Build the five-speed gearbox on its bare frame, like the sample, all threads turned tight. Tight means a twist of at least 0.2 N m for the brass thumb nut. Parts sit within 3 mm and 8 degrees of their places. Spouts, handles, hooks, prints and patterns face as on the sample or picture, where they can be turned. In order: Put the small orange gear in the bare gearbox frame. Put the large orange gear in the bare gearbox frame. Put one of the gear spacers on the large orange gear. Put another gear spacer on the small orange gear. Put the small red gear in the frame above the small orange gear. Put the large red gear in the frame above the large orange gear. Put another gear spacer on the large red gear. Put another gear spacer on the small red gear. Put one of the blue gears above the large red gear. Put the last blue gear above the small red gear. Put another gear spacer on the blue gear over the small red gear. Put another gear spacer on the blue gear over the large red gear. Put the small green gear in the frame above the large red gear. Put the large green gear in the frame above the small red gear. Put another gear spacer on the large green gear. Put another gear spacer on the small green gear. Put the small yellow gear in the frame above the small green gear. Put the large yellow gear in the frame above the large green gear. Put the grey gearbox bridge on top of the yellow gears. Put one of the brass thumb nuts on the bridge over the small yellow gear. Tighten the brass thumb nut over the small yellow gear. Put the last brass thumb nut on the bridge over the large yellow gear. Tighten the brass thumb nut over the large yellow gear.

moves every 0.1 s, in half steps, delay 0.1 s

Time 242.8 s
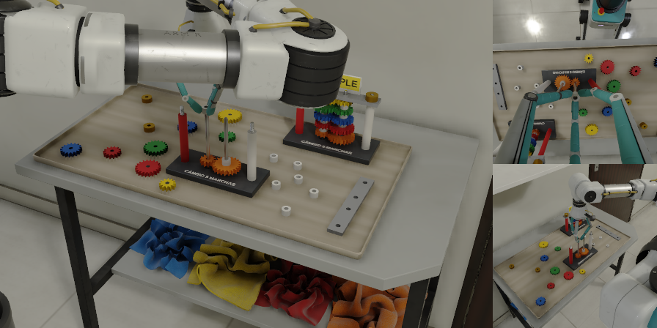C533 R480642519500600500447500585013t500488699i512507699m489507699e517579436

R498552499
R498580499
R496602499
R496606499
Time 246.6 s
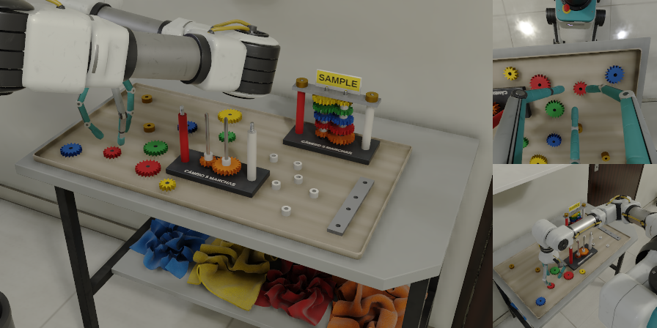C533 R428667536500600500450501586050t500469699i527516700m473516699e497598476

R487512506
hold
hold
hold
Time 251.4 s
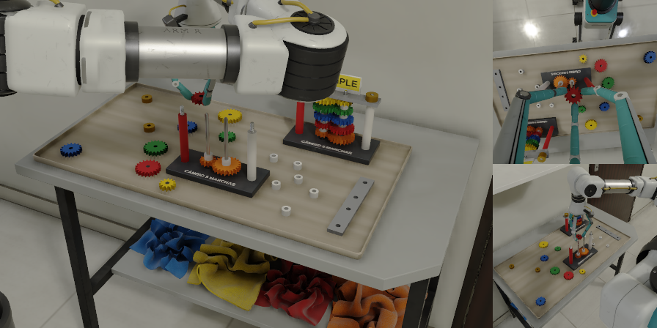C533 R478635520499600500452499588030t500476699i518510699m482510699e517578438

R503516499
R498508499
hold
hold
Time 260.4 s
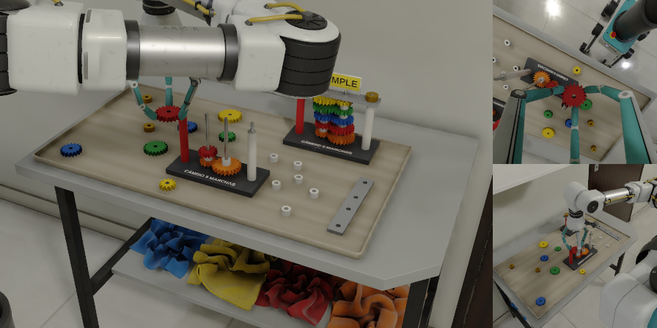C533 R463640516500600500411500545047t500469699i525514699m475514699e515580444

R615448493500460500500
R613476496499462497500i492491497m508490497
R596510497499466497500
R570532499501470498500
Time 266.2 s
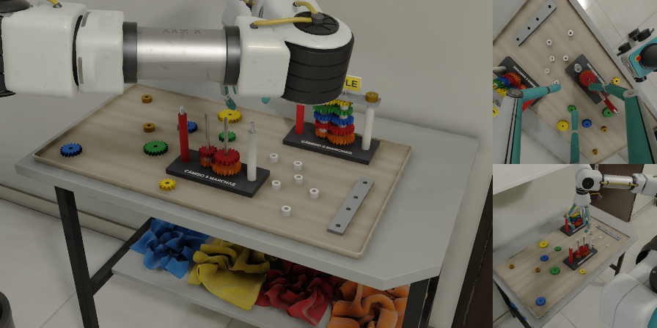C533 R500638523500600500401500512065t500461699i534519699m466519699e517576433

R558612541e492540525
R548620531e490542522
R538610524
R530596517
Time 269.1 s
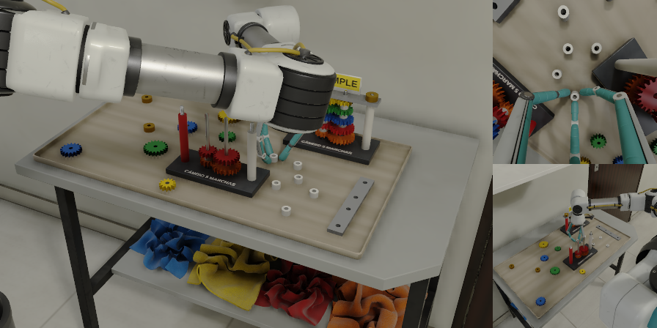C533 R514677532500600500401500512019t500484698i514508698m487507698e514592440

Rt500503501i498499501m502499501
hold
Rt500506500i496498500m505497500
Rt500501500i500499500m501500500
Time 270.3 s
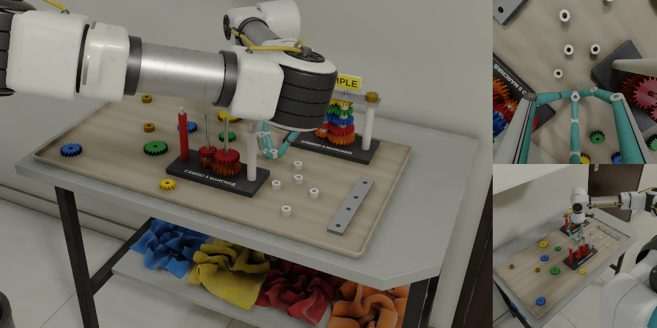C533 R514673532500600500401500511013t500488699i512507699m489506699e514591440

R483376488500498500500
R474366483500496500500
R464364475
R452370467497496501500
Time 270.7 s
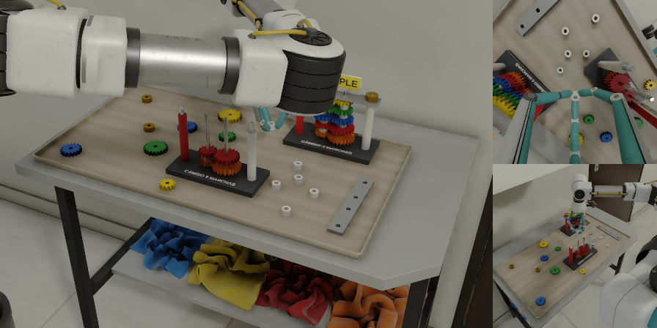C533 R512654530500600501401500510013t500488699i512507699m489506699e516583438

R438378460497496501500
R426400449
R414430443498496499500e506474464
R416466444e505484468
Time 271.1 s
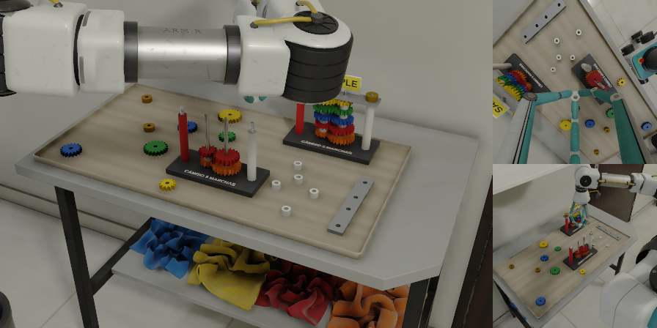C533 R502635523500600500400500508013t500488699i512507699m489506699e517577434

R424504451e503500465
R445526464499498502500e501510473
R465534478e500512481
R480528489
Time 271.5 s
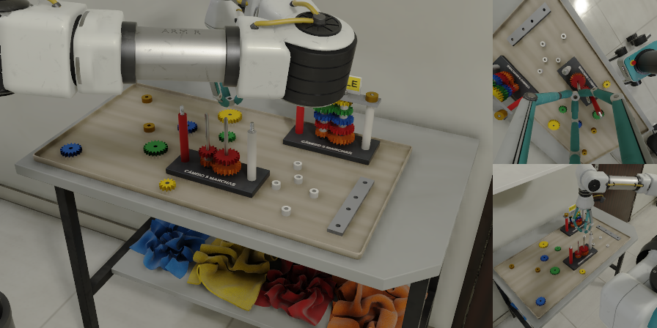C533 R491636516500600500400500507013t500488699i512507699m489506699e518575429

R491518495
R494510498
Rt500509497m514493494
hold
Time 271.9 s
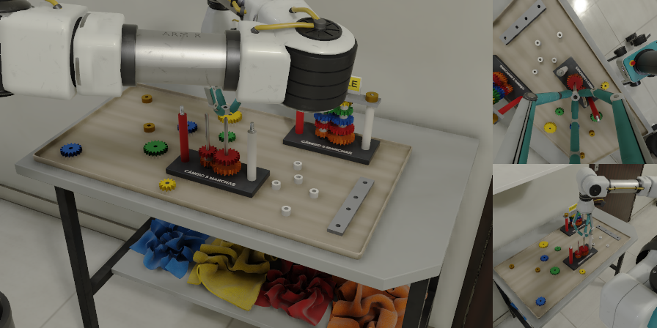C533 R489639515500600500400500506013t500488699i512507699m489506699e518576428

R498498499
hold
hold
R498504499i485494495m513493495
R500512500
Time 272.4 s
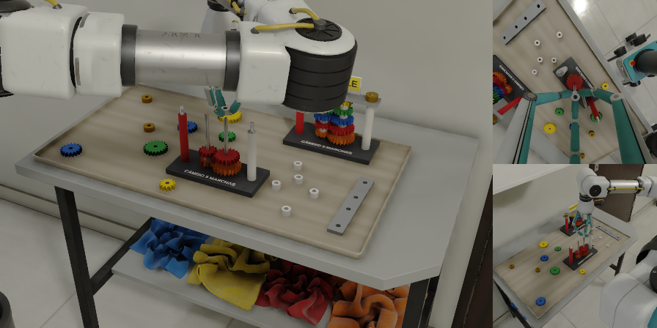C533 R489639515500600500400500506013t500488699i512507699m490506699e518577428

R500518500
R498522499
R498530499
R496540501
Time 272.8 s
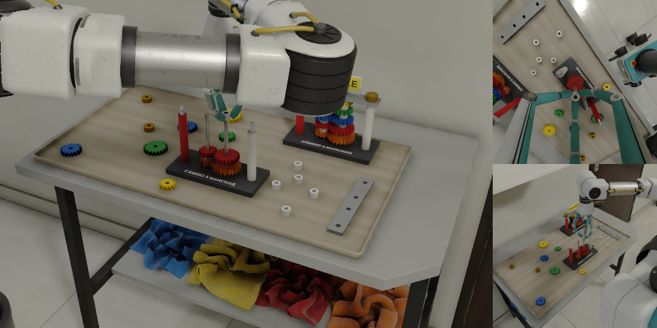C533 R490643515500600500400500506013t500488699i512507699m489507699e518578428

R497560501
R498578499
R496584499
R496578499
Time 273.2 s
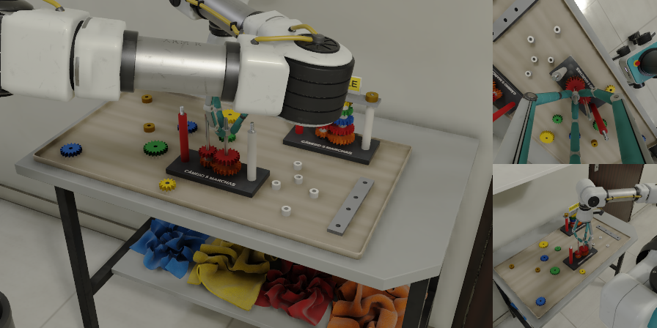C533 R490653515499600500400499506013t500488699i512508699m489507699e517581428

R496556499
R498536499
R498518499
hold
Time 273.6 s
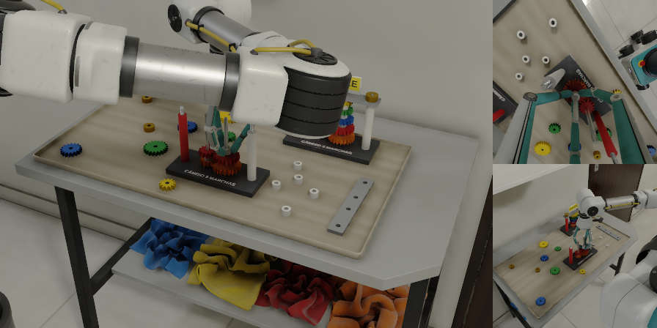C533 R490662515500600500400500506013t500488699i512508699m489507699e516586427

hold
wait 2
Rt500504499i493496498m507496498
R498494499t500501500i500500501m500500501
R498484499t500499500i501500500m499500500
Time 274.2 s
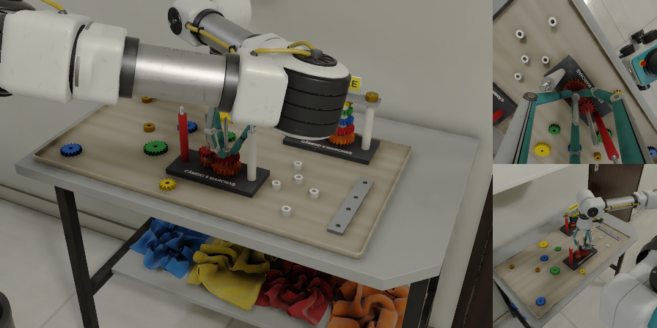C533 R490663515500600500400500506013t500488699i512508699m489507699e516586427

R498468499t500498500i501501500m499501500
R496440501t500498500i501501499m499501499
R496410501t500497499i502501499m498501499e506462500
R497388501t500495500i504502500m495502500e507450504
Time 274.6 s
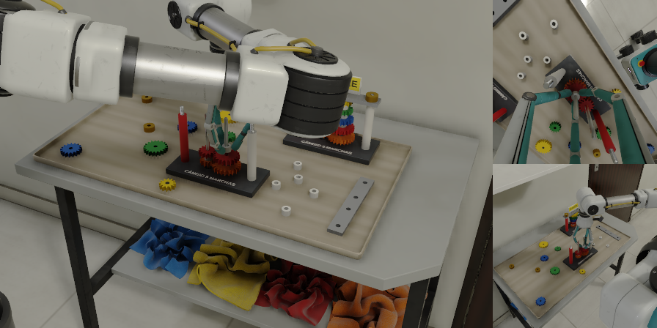C533 R490659515500600500400500506018t500485699i514509699m487508699e517585427

R501378498e506450502
R510388495t500497501
R524408491
R553438488m499501500
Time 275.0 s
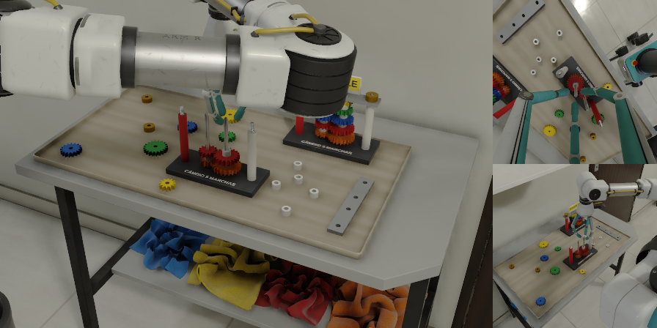C533 R490641515500600500400500506027t500480699i517510699m483510699e518577428

R579470487t500499500
R596512484
R604548485
R599578489
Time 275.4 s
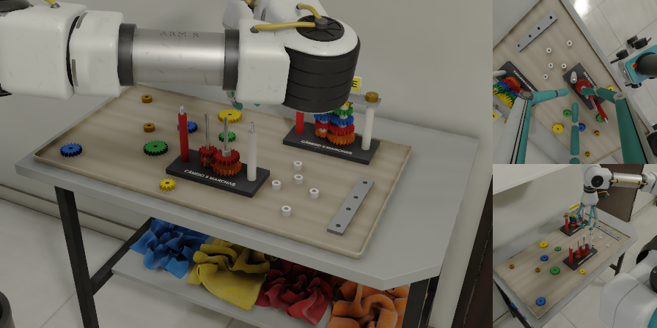C533 R501634513499600500400499507029t500479699i518511699m482511699e518575424

R589598492
R575612496e497528490
R564618499
R551610498
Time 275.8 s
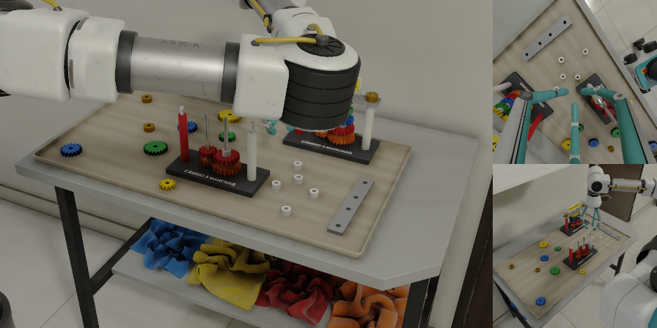C533 R517649512499600500400499506029t500479699i518511699m482511699e517579420

R540596499
R528570499
R517548499
R509528499
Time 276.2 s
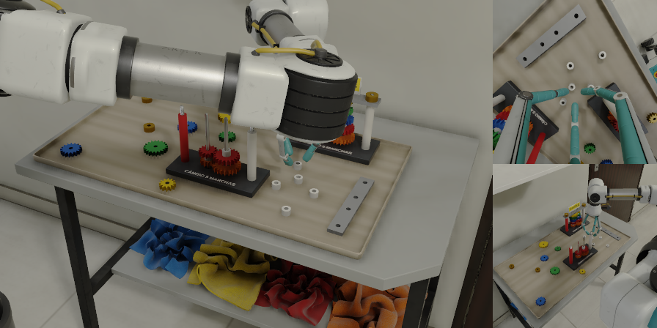C533 R524666512499600500400499506029t500479699i518511699m482511699e517584420

R504516499501500498500
hold
R500502500
hold
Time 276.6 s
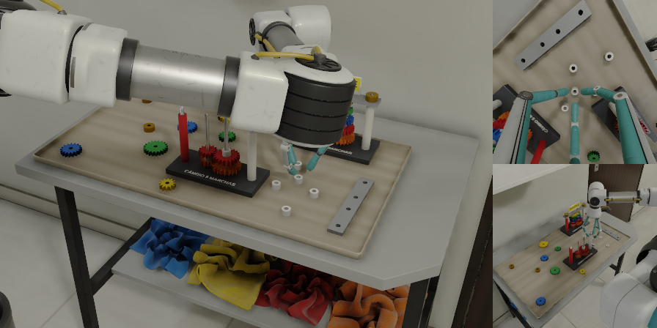C533 R526670512500600500400500506029t500479699i518511699m482511699e517585421

hold
hold
R496504501
R496512499
R498526499
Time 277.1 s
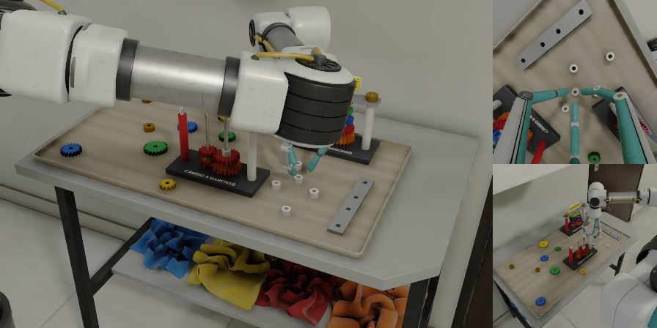C533 R526671512500600500400500506029t500479699i518511699m482511699e517585421

R498532499
R498530499
R496522499
R498512499
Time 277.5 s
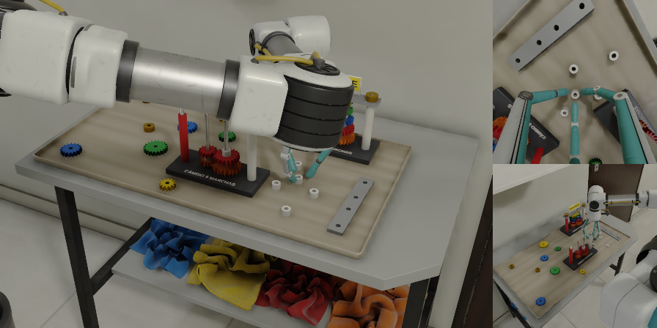C533 R526676512500600500400500506029t500479699i518511699m482511699e516587421

hold
hold
hold
hold
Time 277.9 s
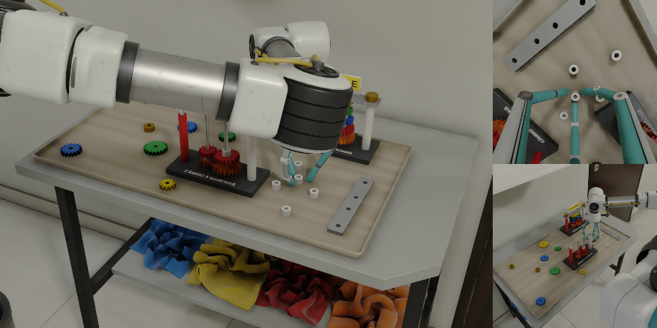C533 R526678512500600500400500506029t500479699i518511699m482511699e516588422

Rt500505500i496497500m504497500
hold
Rt500505500i496497500m504498500
Rt500505500i496498500m504498500
Rt500505500i496498500m504498500
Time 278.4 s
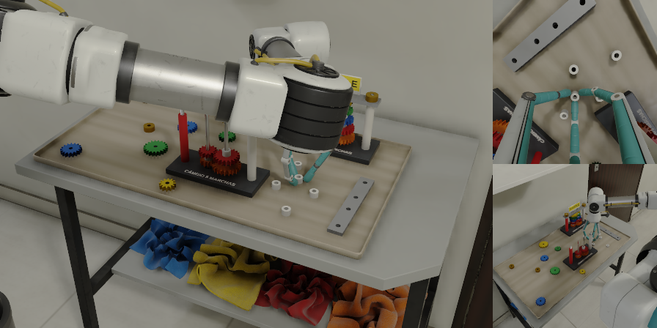C533 R526678512500600500400500506018t500485699i513507699m486508699e516588421

Rt500505500i496498500m504498500
Rt500502499i496497498m504498498
Rt500506497i491494496m509495496
Rt500510496i486492494m514492494
